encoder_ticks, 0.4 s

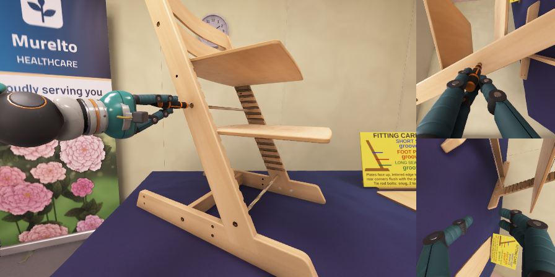R joints 1 91 -14 119 35 -17 51, 484 -388 222, 83 25 -49, 47 15 87, 46, tips 0 -32 145, 12 31 147, -12 32 146. L joints 80 73 -87 113 138 37 -54, 605 150 373, 87 -50 6, 10 5 -99, 0, tips 0 -7 150, 12 -33 158, -12 -12 155. Torso joints 485. Base. Head 5 7. Camera 199 9 364, 99 9 -13, 9 -100 0
2061,3085,1885,3400,2445,1859,2628,46,0,-32,145,12,31,147,-12,32,146,2959,2875,1059,3338,3621,2469,1439,0,0,-7,150,12,-33,158,-12,-12,155,485,0,0,2048,2109,2131

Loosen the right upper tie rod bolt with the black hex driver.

2064,3086,1881,3398,2447,1860,2626,46,0,-32,145,12,31,147,-12,31,146,2935,2861,1090,3334,3627,2469,1512,0,0,-44,125,12,31,136,-12,4,152,485,0,0,2048,2108,2131
